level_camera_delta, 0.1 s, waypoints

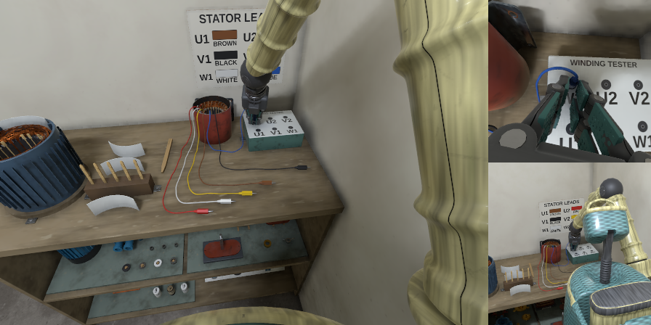R 38 453 731, 2 89 46, 99 3 -11, 14. Camera 549, 0 68 73, 100 0 0

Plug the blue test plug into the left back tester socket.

R500500500499500500518
